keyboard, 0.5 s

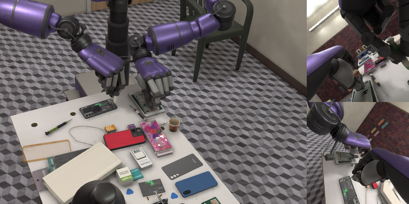R -104 1025 1301, 9 99 -6, 96 -10 -27, 0, tips 28 69 217, 41 91 220, 11 91 219, -18 75 98, -39 73 89. L 93 1067 1246, 25 78 -57, -31 62 72, 12, tips 29 -54 196, 30 -110 198, 11 -76 130, -17 -70 116, -37 -69 104. Camera 1126, 5 64 77, 100 -8 0

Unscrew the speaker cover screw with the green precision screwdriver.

R> s3 q20 L> x1
